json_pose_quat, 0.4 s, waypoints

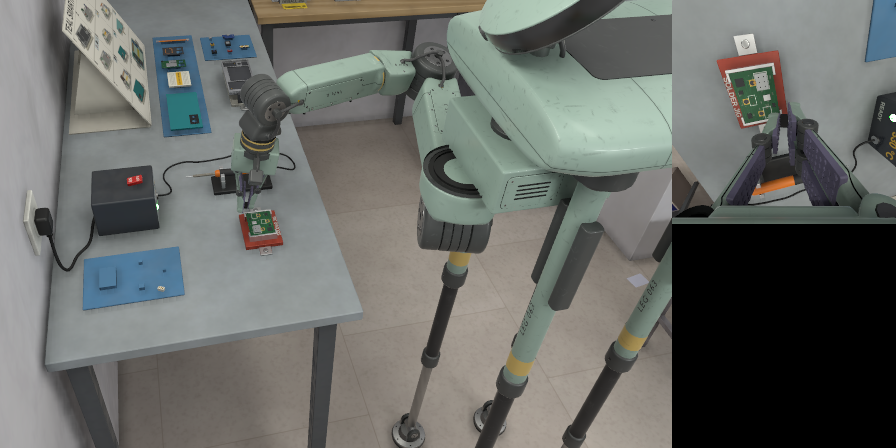R 536 -274 72, 16 -9 -98, 97 -15 17, 8. Base. Camera 661 719 921, -23 -70 -67, -97 25 6
{"arm": {"position": [0.536, -0.274, 0.072], "rotation": [0.086, 0.756, 0.648, 0.030], "gripper": 0.008}, "base": [0.000, 0.000, 0.000]}

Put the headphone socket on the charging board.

{"arm": {"position": [0.522, -0.277, 0.055], "rotation": [0.001, 0.708, 0.707, 0.001], "gripper": 0.000}}
